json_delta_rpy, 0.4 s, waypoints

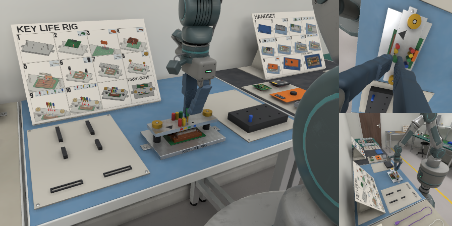R 509 64 89, 3 1 -100, 93 36 3, 8. Base. Camera -105 198 396, 88 -11 -45, -12 -99 2

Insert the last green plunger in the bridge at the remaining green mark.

{"arm": {"position": {"x": 0.3, "y": -2.1, "z": 0.3}, "rotation": {"roll": 0.2, "pitch": 0.0, "yaw": 0.0}, "grip": 0.06}, "base": {"forward": 0.2, "left": -0.4, "turn_left": 0.0}}
